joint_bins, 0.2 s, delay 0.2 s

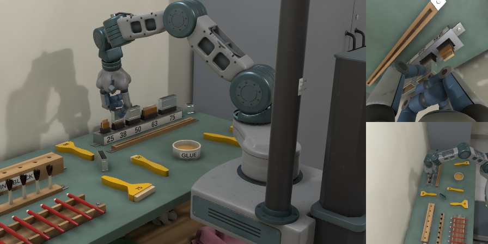R joints 41 -57 44 70 28 60 -11, 684 -71 92, 12 -21 -97, 99 3 12, 13, tips 0 -16 157, -15 0 128, 0 15 160, 23 0 97. Torso joints 567. Base. Camera -534 1012 615, 62 -72 -33, -75 -66 2

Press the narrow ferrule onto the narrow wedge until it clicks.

128 128 130 128 126 126 130 0 128 128 128 128 128 128 128 128 128 128 128 128 128 128 128 128
